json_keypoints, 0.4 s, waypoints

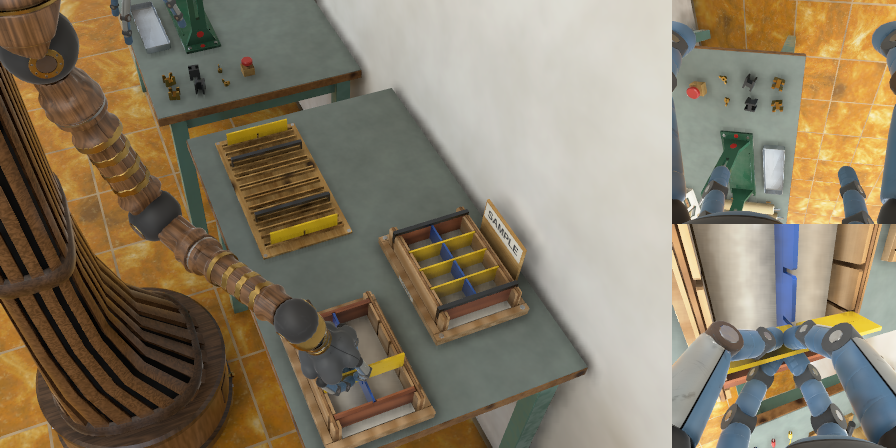R 493 -635 106, 40 0 -92, 65 -70 29, 6, tips 0 -13 178, 13 -1 178, -1 13 178, -13 0 178. L 324 558 281, 8 -1 -100, -65 -76 -4, 195, tips 0 110 179, 110 0 179, 0 -110 179, -110 0 179. Base. Camera 183 -1350 1487, 23 61 -76, 94 -35 0
{"right": {"points": [444.5, -634.6, 216.2, 484.1, -625.9, 102.5, 501.4, -644.4, 110.2], "thumb": [0.0, -13.3, 177.8], "index": [12.7, -0.9, 177.7], "middle": [-0.7, 12.8, 178.3], "ring": [-12.9, 0.4, 178.1]}, "left": {"points": [314.3, 559.1, 400.6, 253.4, 476.6, 276.2, 393.9, 639.6, 285.8], "thumb": [0.0, 109.7, 178.8], "index": [109.8, 0.0, 178.8], "middle": [0.0, -109.8, 178.8], "ring": [-109.8, 0.0, 178.8]}, "base": [0.0, 0.0, 0.000]}

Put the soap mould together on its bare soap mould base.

{"right": {"points": [444.7, -633.8, 210.9, 486.5, -627.4, 98.1, 499.5, -641.4, 103.9], "thumb": [0.0, -2.6, 171.6], "index": [-1.3, 6.1, 169.7], "middle": [4.3, -3.2, 168.3], "ring": [3.1, -8.6, 168.1]}, "left": {"points": [314.5, 558.9, 400.6, 253.7, 476.5, 276.1, 394.2, 639.5, 285.9]}, "base": [0.1, 0.1, 0.000]}
